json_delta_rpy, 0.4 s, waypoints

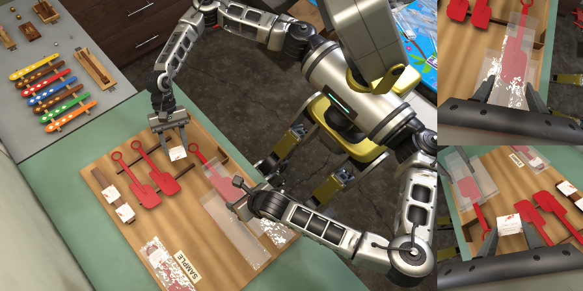R 490 -233 105, 19 61 -77, 96 -28 1, 49. L 430 5 89, 2 -50 -87, -100 -4 0, 62. Base. Camera 713 214 1065, -31 -35 -88, -80 60 4

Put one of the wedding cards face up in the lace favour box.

{"right": {"position": {"x": -47.2, "y": 21.8, "z": 3.1}, "rotation": {"roll": 5.0, "pitch": -0.6, "yaw": 18.0}}, "left": {"position": {"x": 0.1, "y": 0.0, "z": -0.1}, "grip": 0.53}, "base": {"forward": 0.0, "left": -0.1, "turn_left": 0.0}}
